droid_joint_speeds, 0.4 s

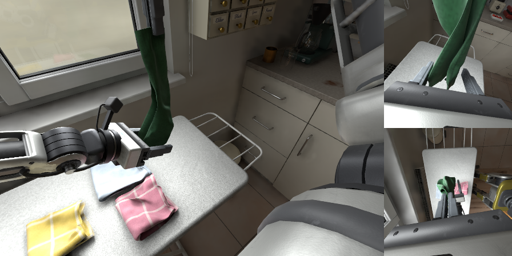R joints 131 41 -103 86 -61 106 -54, 437 -219 1262, 0 0 -100, -98 -17 -1, 4. L joints 98 8 -121 95 -104 1 -159, 418 -175 1007, 11 -84 -53, -99 -13 0, 69. Torso joints 475. Base. Head -37 43. Camera 106 -50 1353, 58 -44 -68, -60 -80 0

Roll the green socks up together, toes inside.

[0.00, 0.00, 0.00, 0.00, 0.00, 0.00, 0.00, 1.00, 0.00, 0.00, 0.00, 0.00, 0.00, 0.00, 0.00, 0.37, 0.000, 0.000, 0.000, 0.000, 0.00, 0.00]
